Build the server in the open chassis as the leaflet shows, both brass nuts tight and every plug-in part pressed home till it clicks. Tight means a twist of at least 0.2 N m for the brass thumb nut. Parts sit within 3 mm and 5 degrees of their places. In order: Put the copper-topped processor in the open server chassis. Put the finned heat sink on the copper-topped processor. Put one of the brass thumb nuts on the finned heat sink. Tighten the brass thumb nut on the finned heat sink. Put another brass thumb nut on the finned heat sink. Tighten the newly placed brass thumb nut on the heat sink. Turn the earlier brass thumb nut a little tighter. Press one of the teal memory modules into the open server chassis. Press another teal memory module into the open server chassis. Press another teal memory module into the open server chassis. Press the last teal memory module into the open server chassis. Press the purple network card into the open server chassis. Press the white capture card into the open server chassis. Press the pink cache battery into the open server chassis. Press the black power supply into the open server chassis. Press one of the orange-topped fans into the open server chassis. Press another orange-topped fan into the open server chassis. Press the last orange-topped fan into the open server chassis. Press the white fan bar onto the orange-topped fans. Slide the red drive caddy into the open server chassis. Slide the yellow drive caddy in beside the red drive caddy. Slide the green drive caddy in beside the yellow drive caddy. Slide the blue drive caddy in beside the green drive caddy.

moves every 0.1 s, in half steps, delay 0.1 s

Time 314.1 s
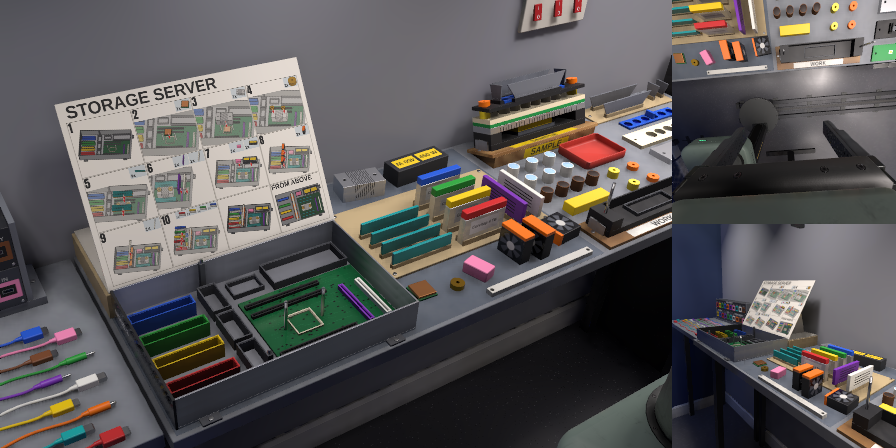C535 R661615518500600500584500554110e640553430

hold
R493496500500498500500
R482492497500492500500
R464506493500486500500
R446532490500480500495
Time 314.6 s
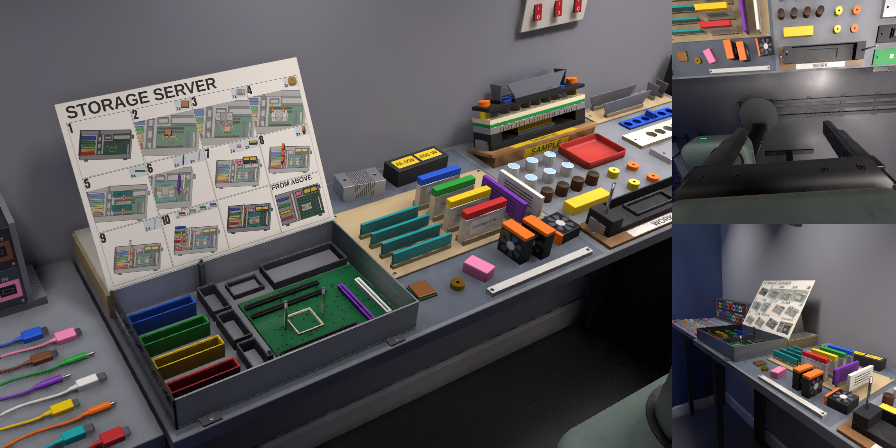C535 R658614517500600500582500557110e640552429

R431550489500474500500
R423558487500470500496
R420562486500468500500
R420562486500468500496
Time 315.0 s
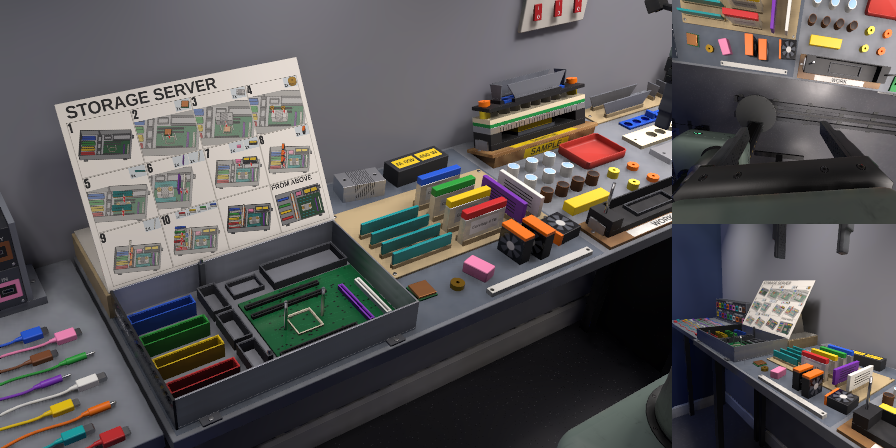C535 R642626515500600500568500573101e638552426

R420562486500468500500
R420562486500468500496
R420564486501468502500
R420562486501468502497
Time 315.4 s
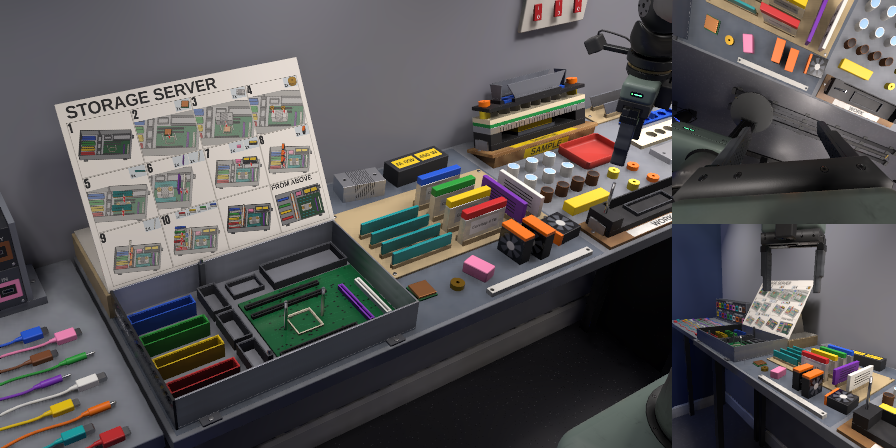C535 R624640512501600500548500588093e636552426

R420562486500468500500
R419564487500470500496
R419562487498468501500
R420562486498468501496
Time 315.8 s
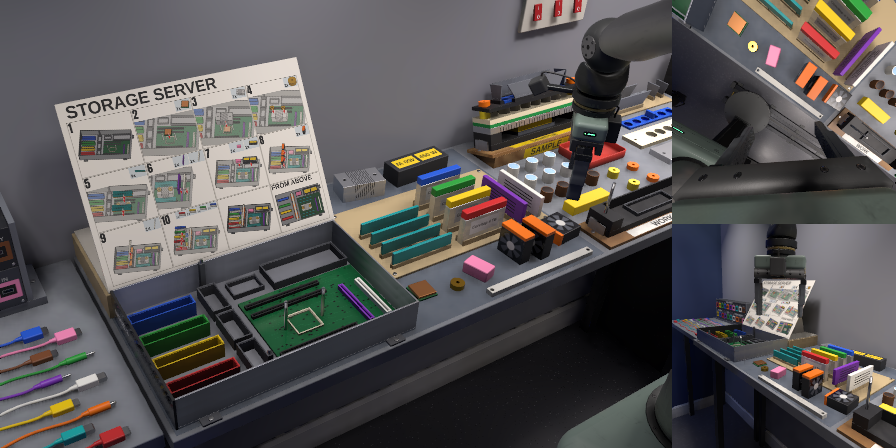C535 R606654508501600500525500597086e633553432

R420562486501468502500
R420562486501468502496
R419562484500470500500
R420564486500470500496
